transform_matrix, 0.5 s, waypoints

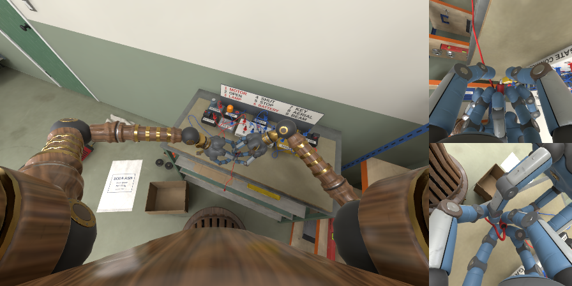R 464 -123 164, -7 66 -75, 100 5 -5, 62, tips 0 -39 179, 18 -2 181, 0 42 180, -10 2 178. L 466 -93 148, 0 -71 -71, 70 50 -50, 37, tips 0 27 179, 26 0 179, -2 -30 179, -29 -2 179. Base. Head 0 60. Camera 103 -1 919, 50 0 -87, 0 -100 0
right matrix: 0.000 0.998 -0.070 0.464 0.750 0.046 0.660 -0.123 0.661 -0.052 -0.748 0.164; gripper: 0.062; thumb: 0.000 -0.039 0.179; index: 0.018 -0.002 0.181; middle: 0.000 0.042 0.180; ring: -0.010 0.002 0.178
left matrix: -0.710 0.704 -0.004 0.466 0.500 0.500 -0.707 -0.093 -0.496 -0.503 -0.708 0.148; gripper: 0.037; thumb: 0.000 0.027 0.179; index: 0.026 0.000 0.179; middle: -0.002 -0.030 0.179; ring: -0.029 -0.002 0.179
base: 0.000 0.000 0.000
head: -0.001 1.047

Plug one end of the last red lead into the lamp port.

right matrix: 0.000 0.998 -0.070 0.463 0.750 0.046 0.659 -0.122 0.661 -0.052 -0.749 0.165; gripper: 0.058; thumb: 0.000 -0.038 0.179; index: 0.004 -0.001 0.174; middle: 0.001 0.040 0.180; ring: 0.006 0.001 0.168
left matrix: -0.711 0.704 -0.003 0.464 0.500 0.502 -0.706 -0.055 -0.495 -0.503 -0.709 0.179; gripper: 0.034; index: 0.027 0.000 0.179; middle: 0.000 -0.027 0.179; ring: -0.027 0.000 0.179
head: 0.001 1.048
